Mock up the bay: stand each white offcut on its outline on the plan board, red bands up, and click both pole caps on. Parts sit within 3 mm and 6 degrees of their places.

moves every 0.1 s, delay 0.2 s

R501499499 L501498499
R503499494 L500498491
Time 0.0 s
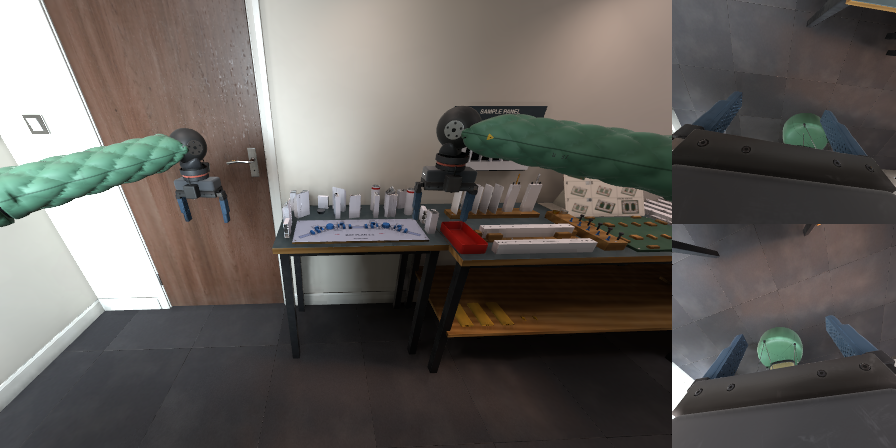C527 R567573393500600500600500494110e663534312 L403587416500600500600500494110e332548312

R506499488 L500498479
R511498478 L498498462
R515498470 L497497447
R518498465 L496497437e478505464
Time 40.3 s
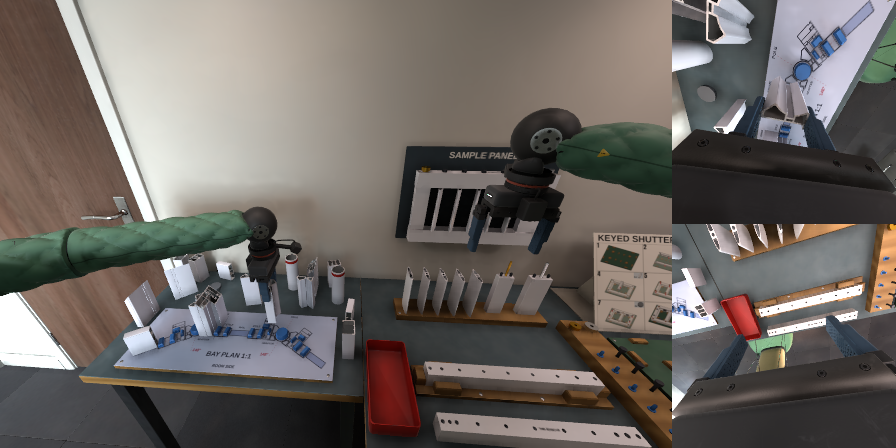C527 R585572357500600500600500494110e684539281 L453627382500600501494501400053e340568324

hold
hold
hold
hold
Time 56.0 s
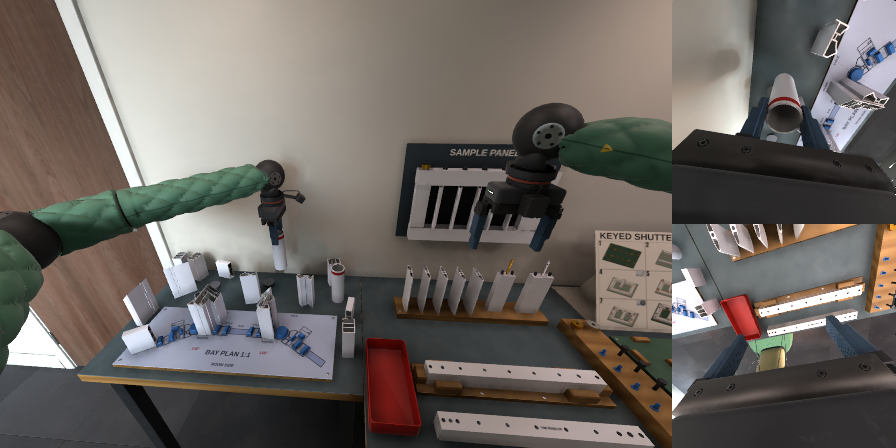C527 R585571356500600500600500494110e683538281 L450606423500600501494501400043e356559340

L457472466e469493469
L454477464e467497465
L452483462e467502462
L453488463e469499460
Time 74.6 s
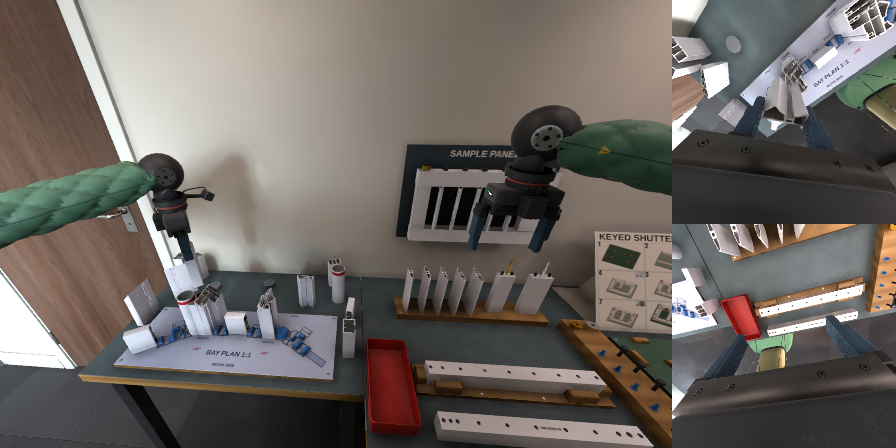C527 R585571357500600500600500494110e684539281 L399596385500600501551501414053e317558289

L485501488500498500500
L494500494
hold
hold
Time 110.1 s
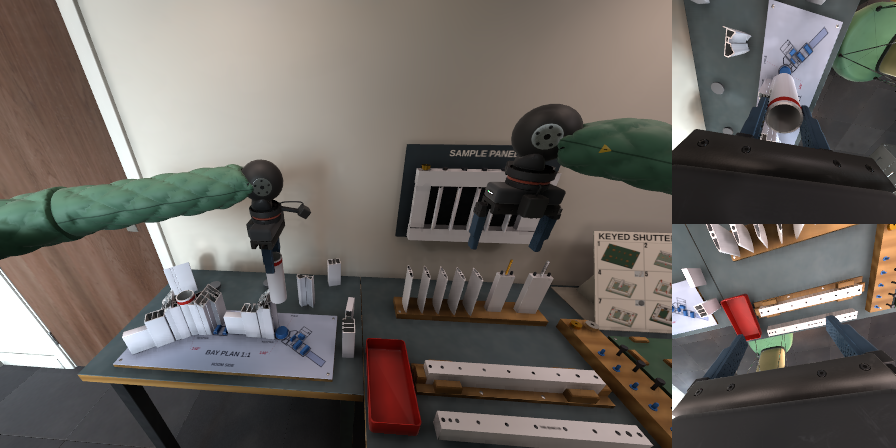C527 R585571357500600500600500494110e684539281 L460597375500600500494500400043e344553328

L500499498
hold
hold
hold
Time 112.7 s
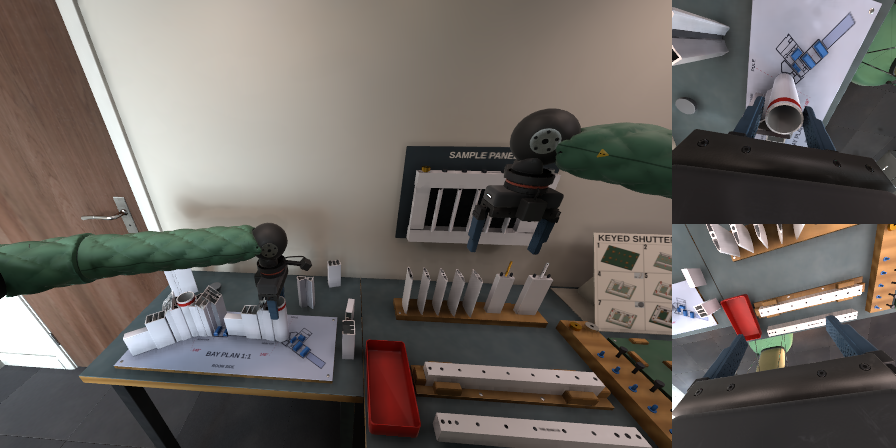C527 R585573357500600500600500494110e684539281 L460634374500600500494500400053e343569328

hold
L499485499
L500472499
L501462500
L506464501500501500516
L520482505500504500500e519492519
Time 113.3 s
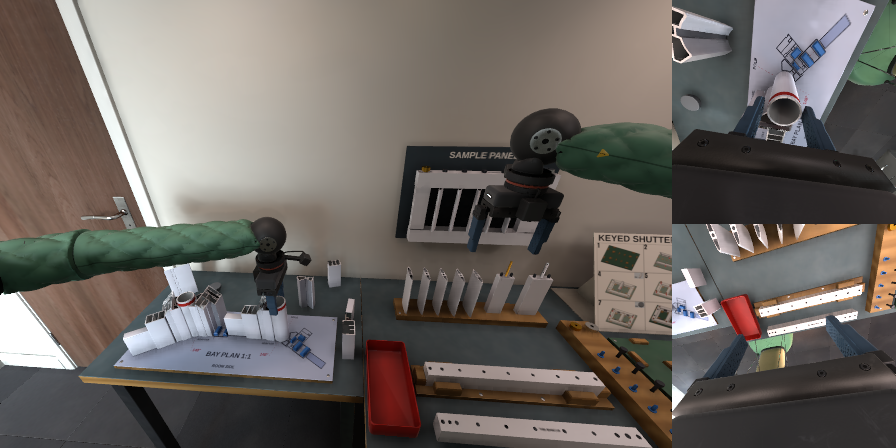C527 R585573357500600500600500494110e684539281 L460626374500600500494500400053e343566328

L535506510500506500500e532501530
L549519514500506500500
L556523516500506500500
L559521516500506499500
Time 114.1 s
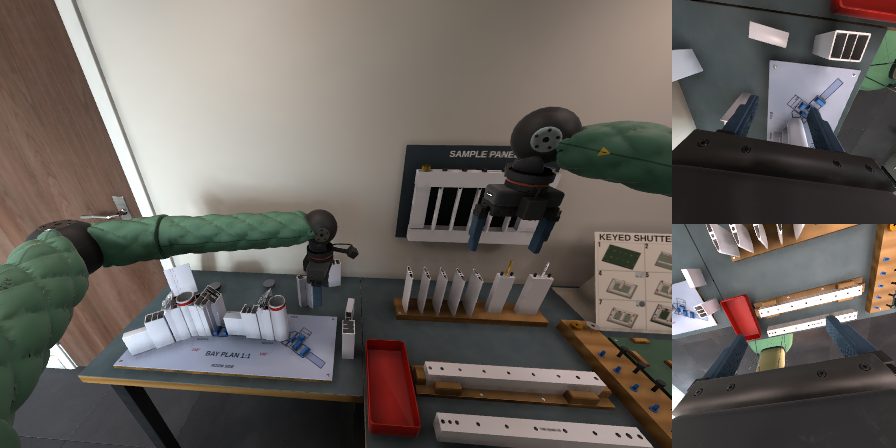C527 R585572356500600500600500494110e683539281 L493630384500600499481499402069e372569350

L523505507
L510502503
hold
hold
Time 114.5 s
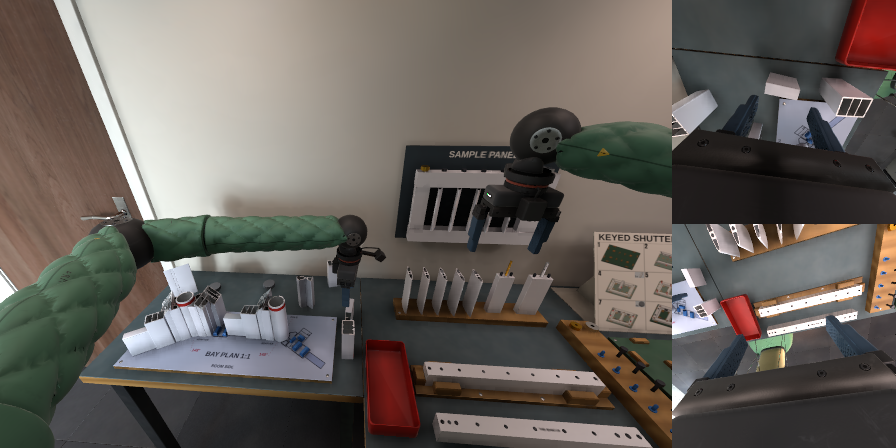C527 R584573356500600500600500494110e683539281 L509636389499600500481499402069e387571358

hold
hold
hold
L499498500
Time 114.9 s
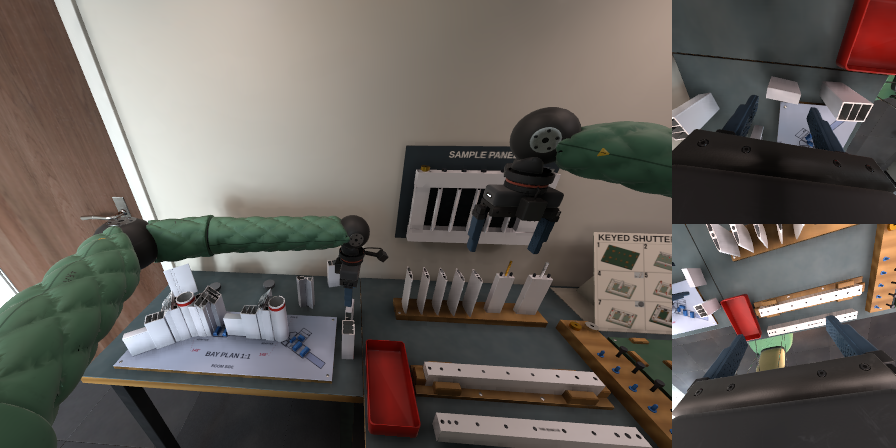C527 R585572356500600500600500494110e683539281 L510636390500600500481500402069e389571359

hold
hold
hold
L499510499
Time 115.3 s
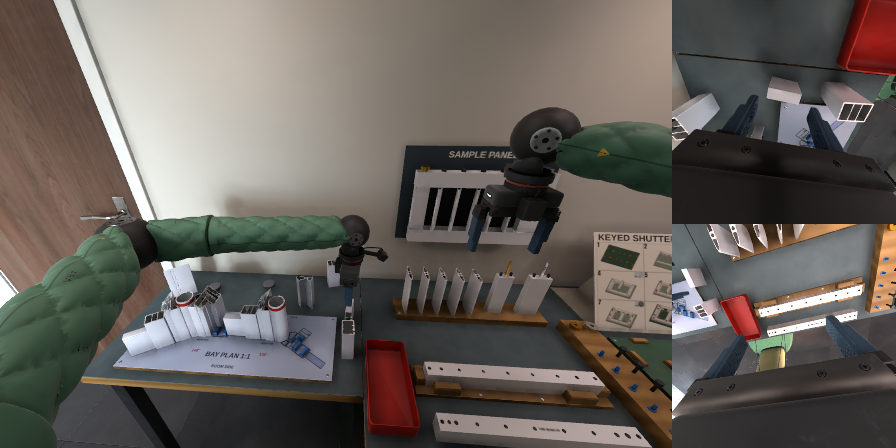C527 R585572356500600500600500494110e683539281 L510636390500600500481500402069e388571359

L499521499
L499529499
L499531499500500499500
L498523499
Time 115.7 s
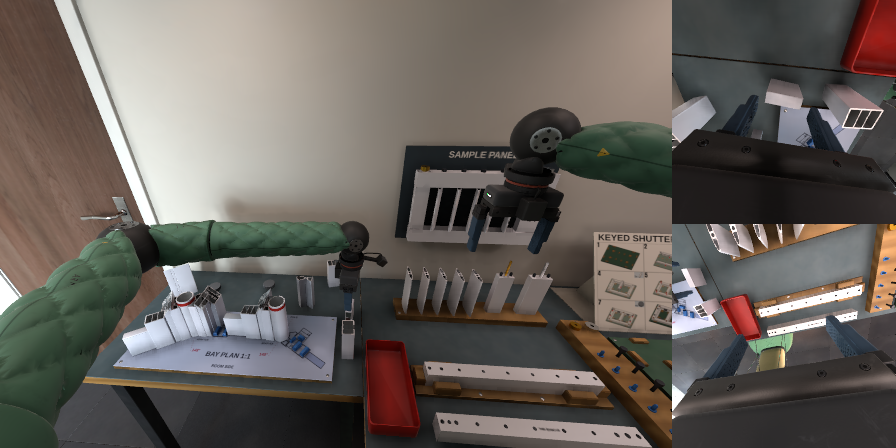C527 R585572356500600500600500494110e683539281 L510642390499600500481500402069e389574359

L498514499e505506501
L499506499e506502502
Le504504501
hold
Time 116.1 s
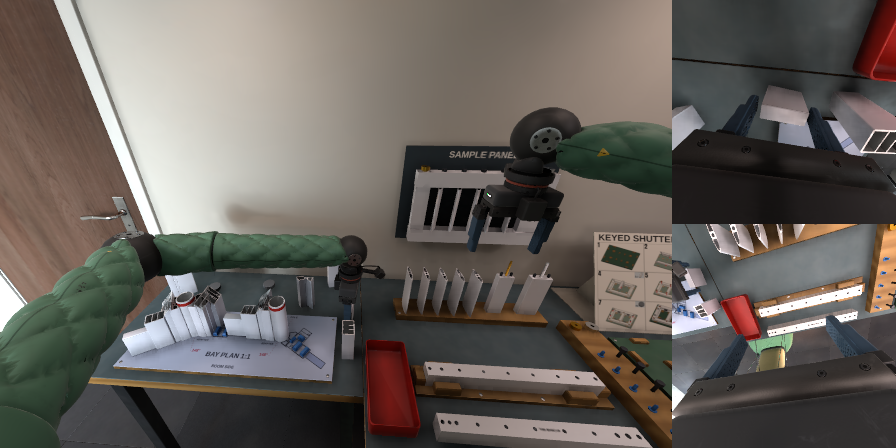C527 R585573356500600500600500494110e683539281 L510652390500600500481500402069e389579358

L499498499500500500481
hold
hold
hold
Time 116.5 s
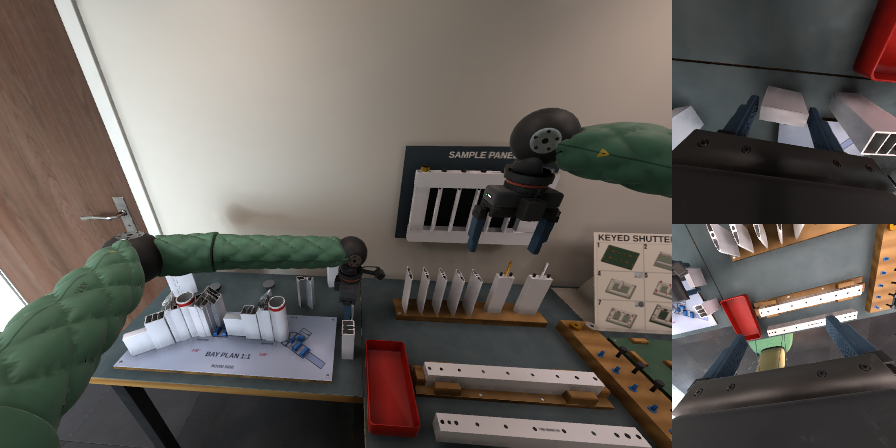C527 R585573356500600500600500494110e683539281 L510652390500600500481500402057e389580358

hold
L499498500500500500491
L499498500500500500490
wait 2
L499487499
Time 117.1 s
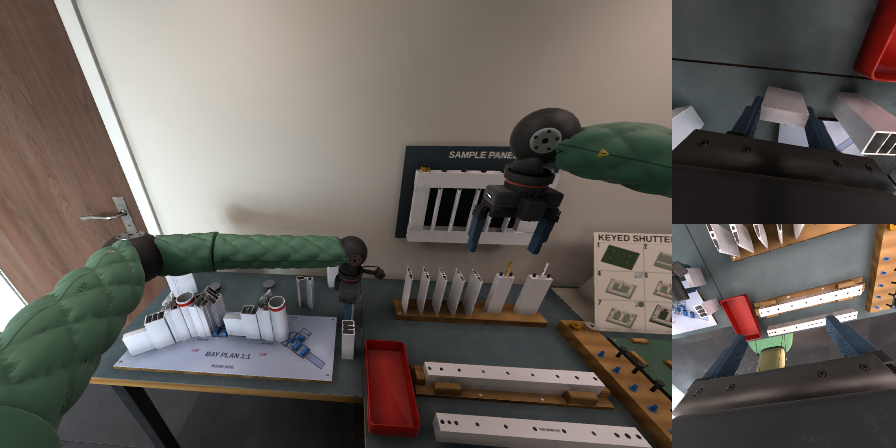C527 R585573356500600500600500494110e683539281 L510652390500600500481500402055e389580358

L499475498
L498461496500495500500
L495453493500489500500e497478501
L492451489500480500500
L489457485500473500500
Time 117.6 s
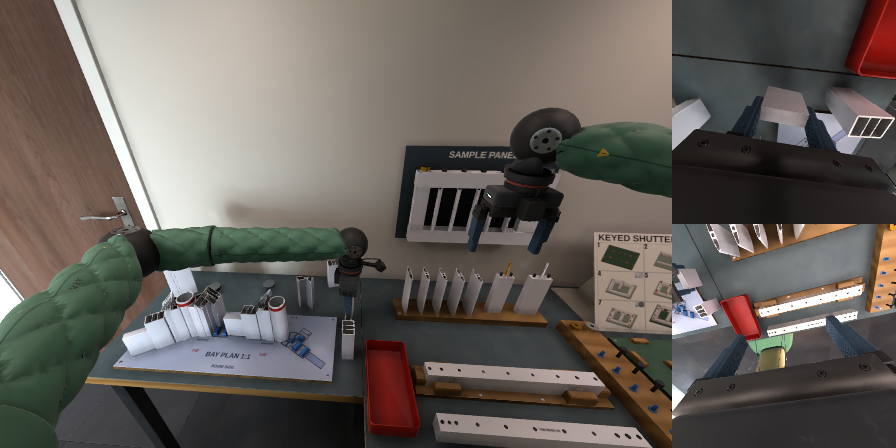C527 R585573356500600500600500494110e683539281 L510642389500600500484500401055e388576358

L486465481500467500500
L484472478500465500500
L482479475500463500500e483494492
Re498500504 L480485472499463500500e481494489
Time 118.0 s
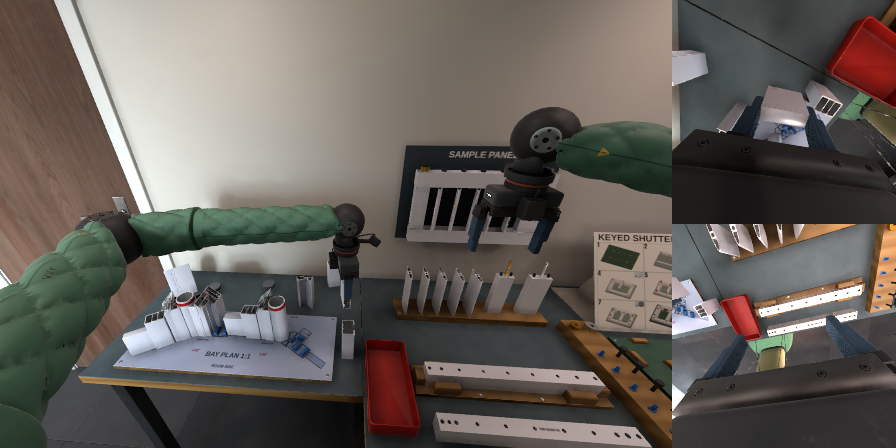C527 R585572356500600500600500494110e683539281 L506624384500600500521500402055e382567356

L477497467499467500500
L474508464499471500500
L474521465500479500500
L476535467500488500500
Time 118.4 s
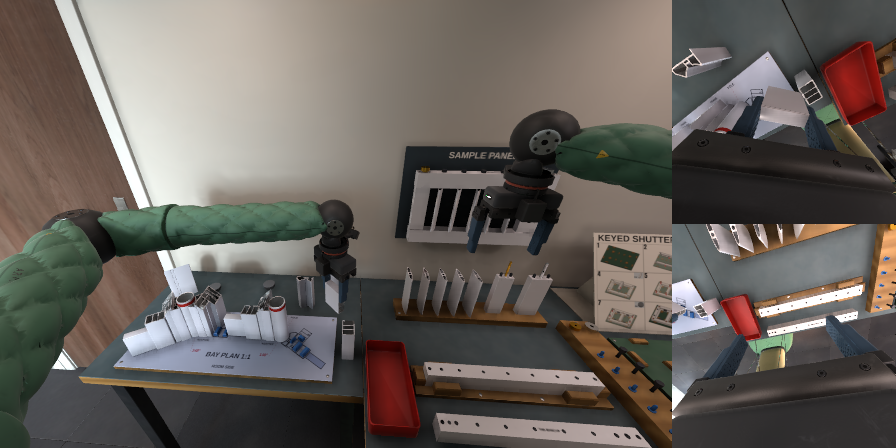C527 R585573356500600500600500494110e683539281 L498619372500600500568500427055e373564352

L481540473
L487537481e489520491
L492527488e495514495
L495517493500501500500e499508498
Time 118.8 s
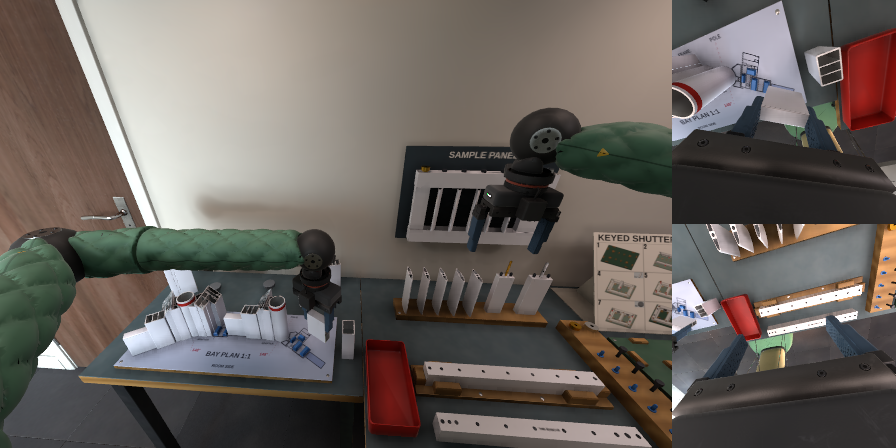C527 R585572357500600500600500494110e683539281 L488632358500600500582500443055e363572345

L497508496e500507499
Le501503500
hold
hold
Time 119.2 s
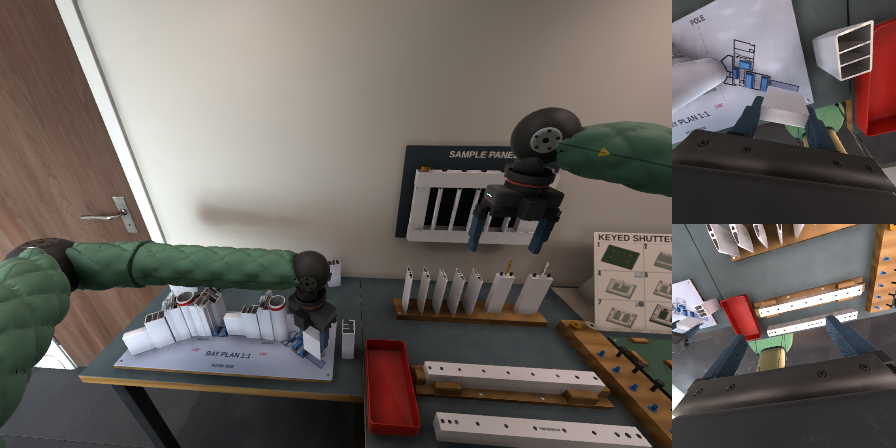C527 R585572357500600500600500494110e683539281 L486640355500600500582500442055e361576343

L500508500
L500516500500500499500
L500516499
L499512499
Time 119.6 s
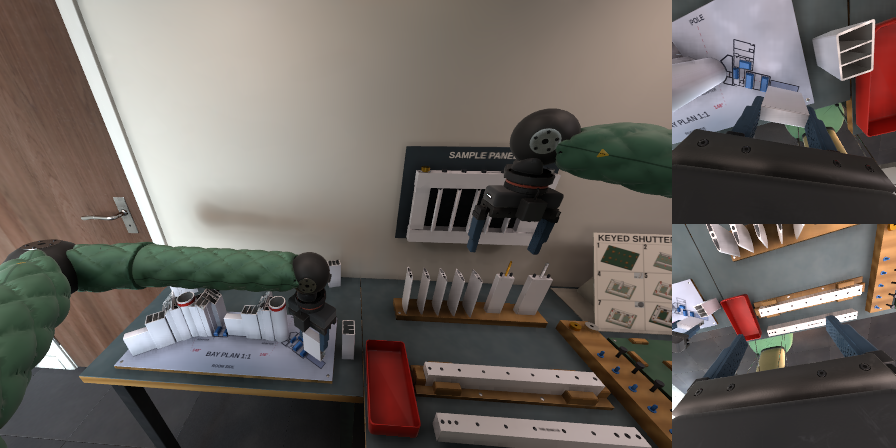C527 R585573357500600500600500494110e683539281 L486643355500600500582500442055e361578343

L499507499
hold
hold
hold
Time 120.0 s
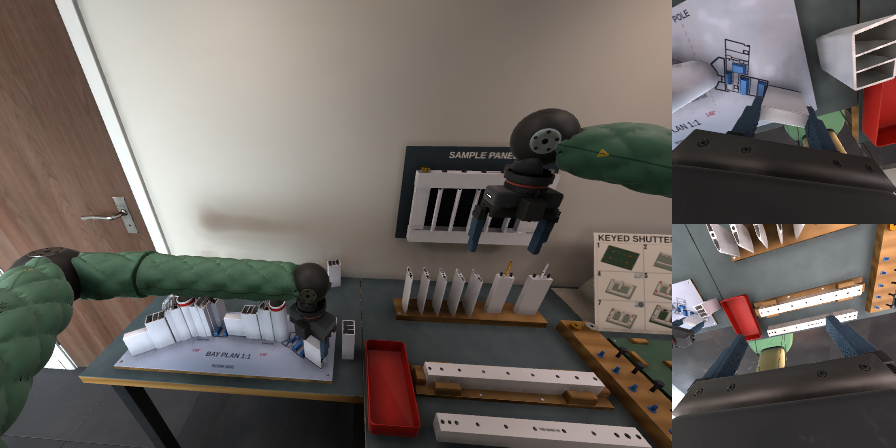C527 R585573357500600500600500494110e683539281 L486648355501600500582499442055e361580342

hold
L500500499
L500501499501500500510
L499501499501500500509
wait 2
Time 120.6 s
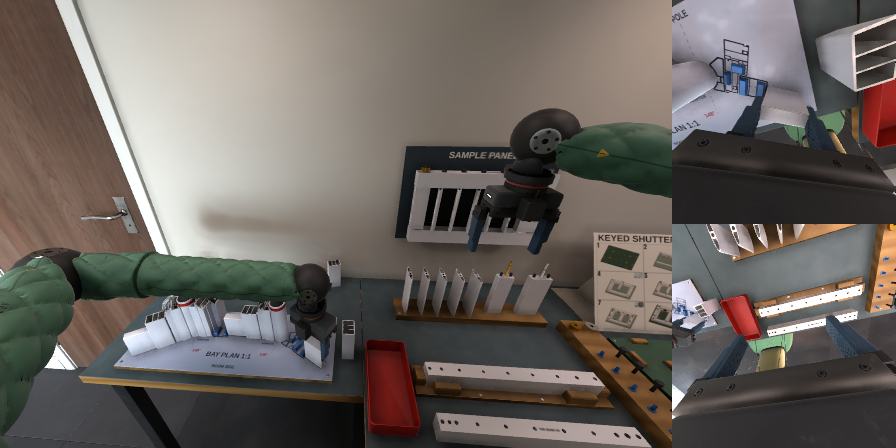C527 R585573357500600500600500494110e683539281 L486649355501600500582500442055e361581342

hold
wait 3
L500487499
L500474499
L499459500e500479503
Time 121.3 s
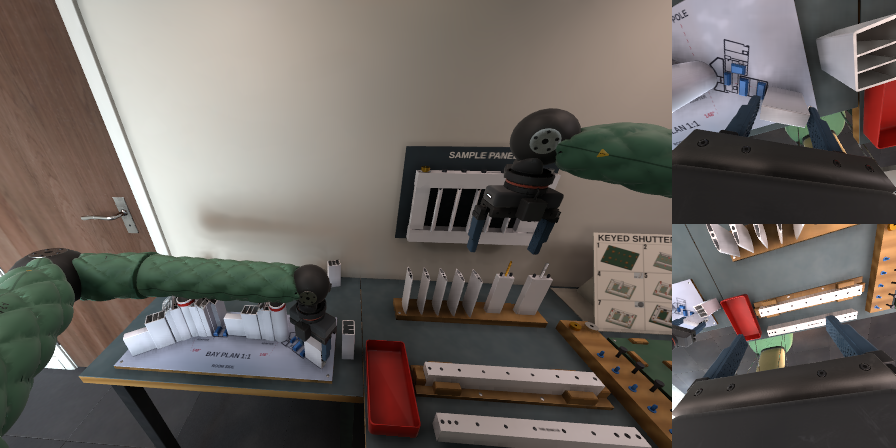C527 R585573357500600500600500494110e683539281 L486649355501600501582500442064e361581342

L499450501500499500494e499474503
L501450512501492499500e501478503
L503459524502484498500e504482504
L505471537503477498500
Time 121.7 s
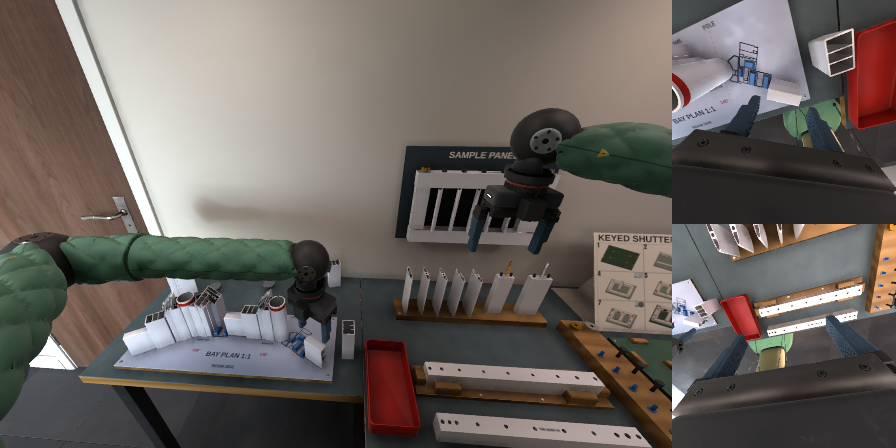C527 R585573356500600500600500494110e683539281 L487631356501600501583500444064e361572343

L506482544504474499500
L507489550505474499500
L507496552505475499500
L507501552504477499500e521501513
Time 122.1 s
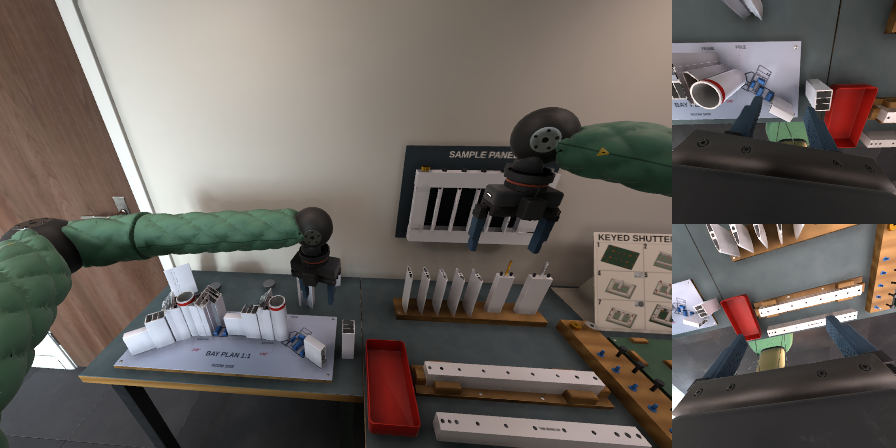C527 R585572357500600500600500494110e683539281 L489619373502600507597500475058e363566345

L507505555504479500500e523502514
L507509555504483500500e527506515
L507513557504486500500e528508515
L507516558503489500500e532511516
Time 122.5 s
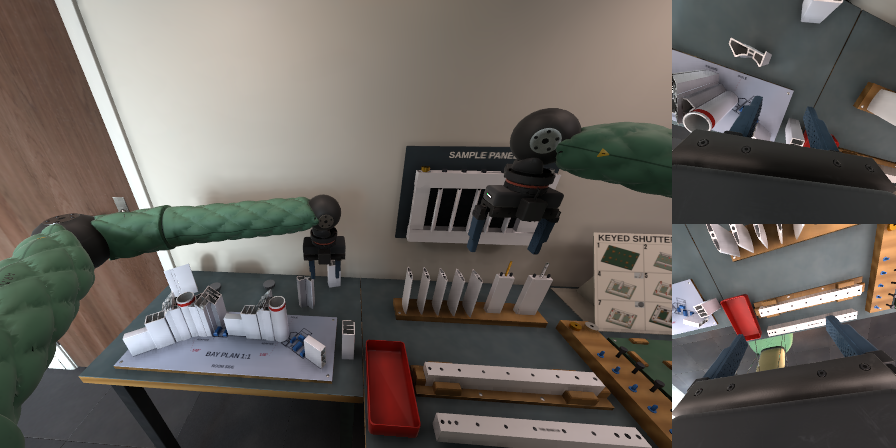C527 R585573356500600500600500494110e683539281 L492621396499599512600500508058e371566350

L508517556502493501500e532511515
L507518551e532510514
L506517544e530512512
L504514532e524511509
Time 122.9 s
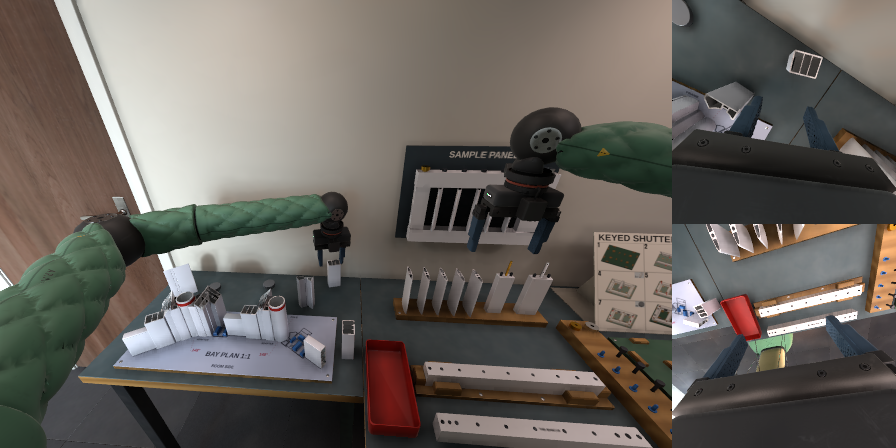C527 R585573356500600500600500494110e683539281 L496628421496599514597500522058e383568356

L502509519501501499500e516507506
L500504509e511506504
L499500502501501500500
hold
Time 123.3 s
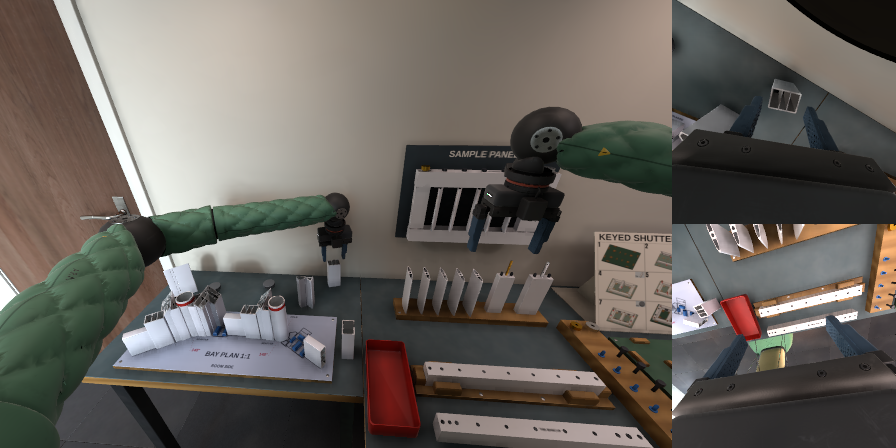C527 R585572356500600500600500494110e683538280 L497633433497599514598500522058e390570359

hold
hold
hold
L499512499
L499524499
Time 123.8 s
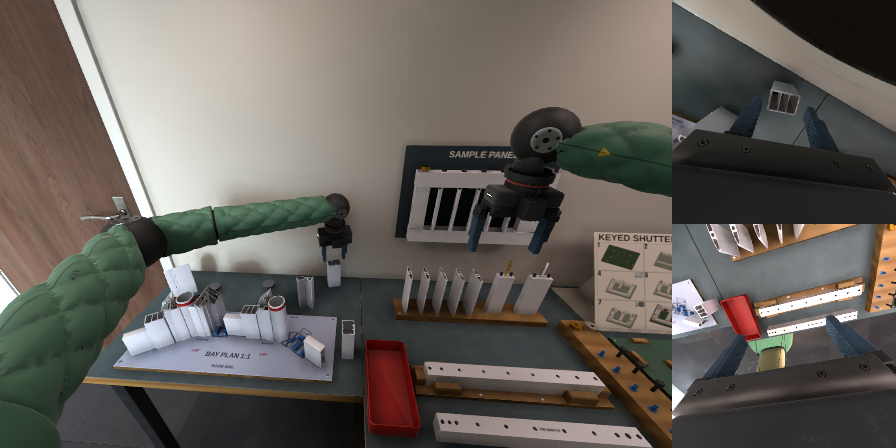C527 R585572356500600500600500494110e683539281 L497633434497599515598500521058e391571359

L499526499
L499518499
L499508499
hold
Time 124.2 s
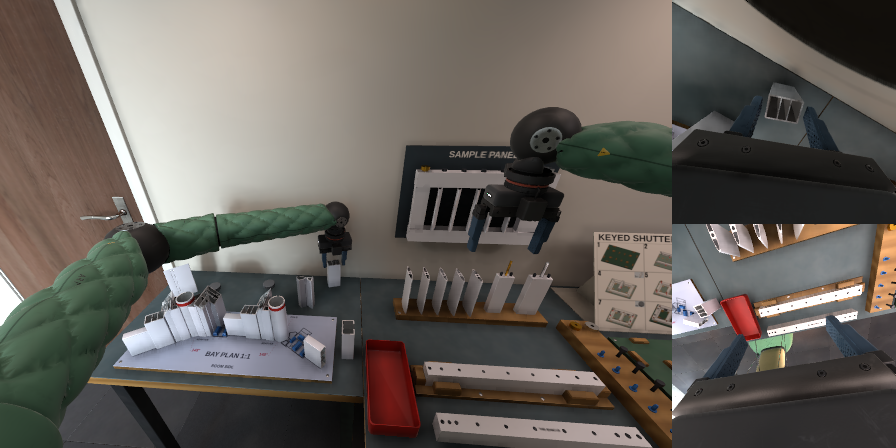C527 R585572356500600500600500494110e683539281 L497643434497599515598500521058e392576359

hold
L499498499500500500481
L499499499
hold
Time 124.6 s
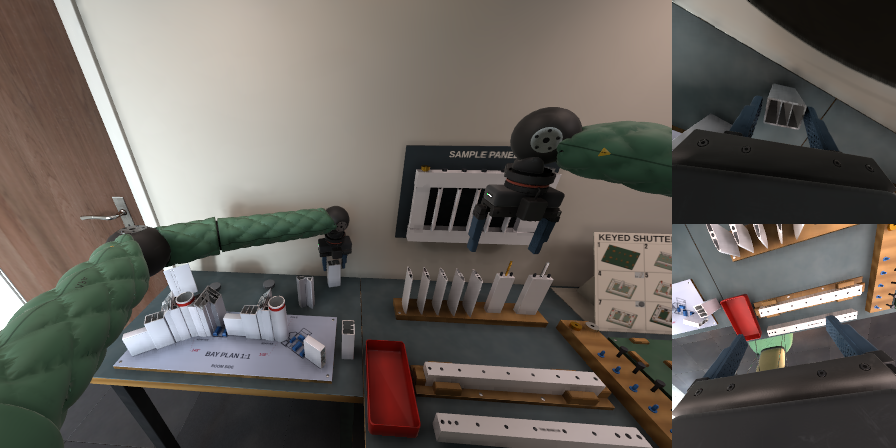C527 R585572356500600500600500494110e683539281 L497644434497599515598500521058e392577359

hold
L499498499500500500492
hold
L499499499500500500491
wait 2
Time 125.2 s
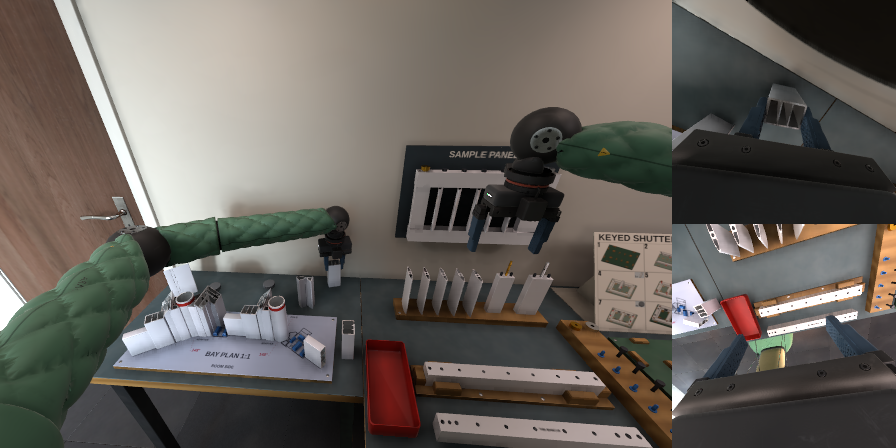C527 R585572356500600500600500494110e683539281 L497644434496599515598500521045e392577359

L499485498500501500500
L499470496500502500500e502486502
L497455490500506499500e495478500
L494447483500512500500
L491446475500517500500
L489452468500521500500
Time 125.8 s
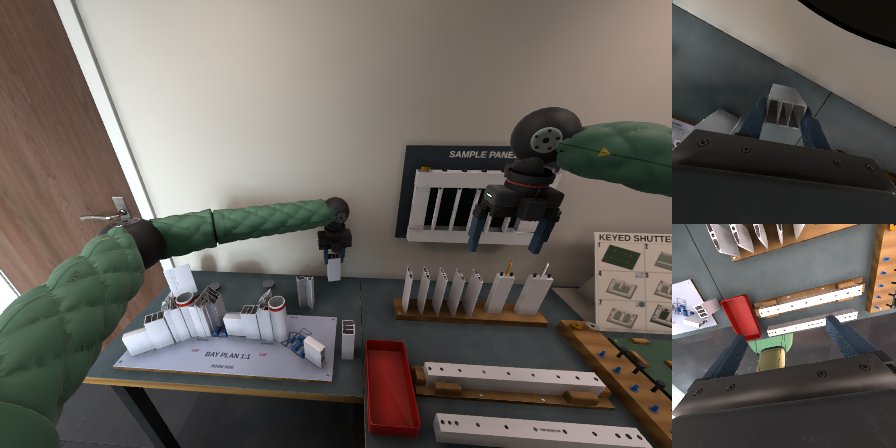C527 R585572356500600500600500494110e683539280 L497630431498599515599500515045e387568358

L487462461500523500500e476487490
L485469456499525500500e473488486
L484477450499525500500e470494484
Re498501505 L483486447499523500500e469500484
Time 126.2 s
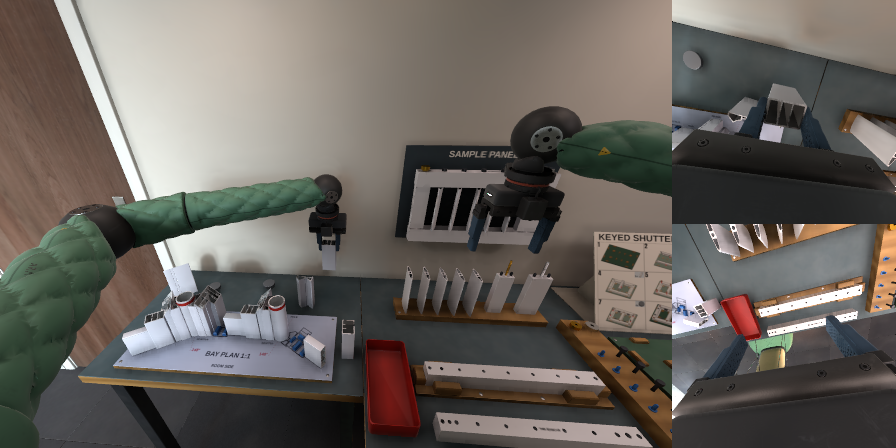C527 R585572356500600500600500494110e683539281 L493612417503599516598500482045e375560352

L481493444500521500500e470500481
L480505441499518500500e470509480
L480510440499514500500e471510479
L480517442499509500500e474510480
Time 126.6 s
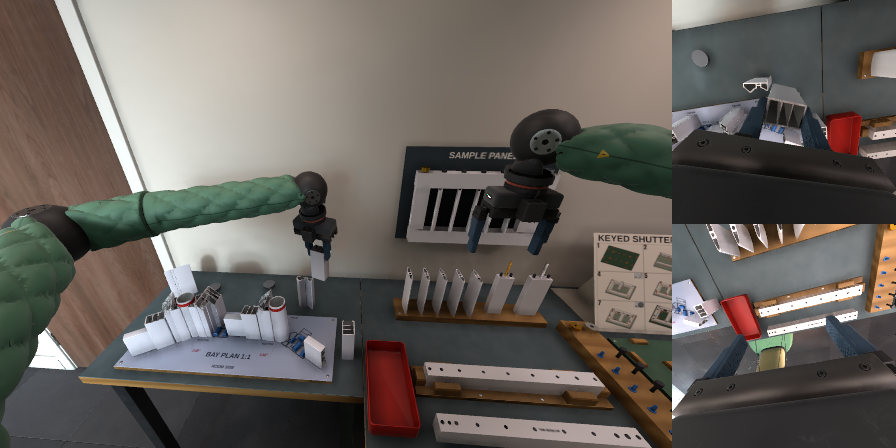C527 R585573356500600500600500494110e683539281 L487607397507599515589500455045e364559346

L482522446499505500500
L484521453
L488517465
L492512477500499500500
